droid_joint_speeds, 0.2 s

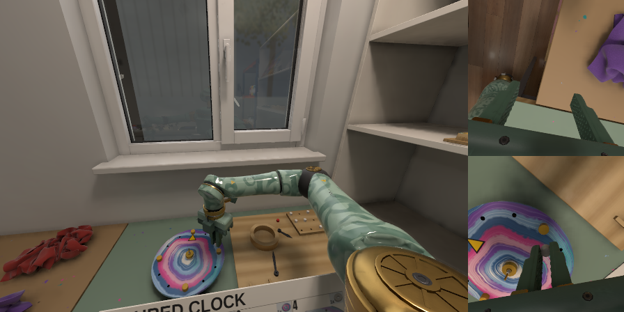R joints 90 64 -88 107 -128 102 90, 475 -333 107, 0 0 -100, -98 -20 0, 12. L joints 92 44 -72 79 124 -124 -52, 585 305 182, 0 0 -100, 78 -63 -1, 70. Torso joints 259. Base. Camera 161 -70 574, 62 -70 -35, -75 -66 0

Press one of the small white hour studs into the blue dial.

[0.02, -0.81, 0.04, -0.41, -0.12, 0.14, 0.32, 0.94, 0.00, 0.00, 0.00, 0.01, 0.00, 0.00, 0.00, 0.36, 0.001, 0.000, 0.000, 0.00]
